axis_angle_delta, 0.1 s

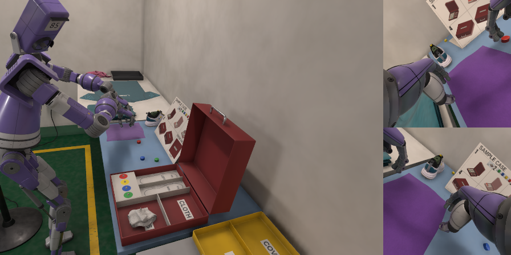R 494 22 99, -1 0 -100, 100 -7 -1, 40, tips 15 20 125, 23 74 126, 7 74 125, -10 40 66. L 531 217 90, 0 0 -100, -96 29 0, 40, tips 15 -19 124, 23 -75 126, 6 -74 125, -10 -41 66. Base. Camera 68 -1359 806, 51 74 -44, 85 -52 10

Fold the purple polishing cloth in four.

right position: 0.1 0.5 -4.3; rotation: 0.04 -0.05 -1.00 5.0; gripper: 3.9; thumb: 0.0 0.0 0.0; index: 0.0 0.0 0.0; ring: 0.0 0.0 0.0
left position: -0.1 -0.2 -3.8; rotation: 0.00 -0.02 1.00 4.8; gripper: 4.0; thumb: 0.0 0.0 0.0; index: 0.1 -0.1 0.0; middle: 0.0 0.0 0.0; ring: 0.0 0.0 0.0
base: 0.0 0.0 0.0
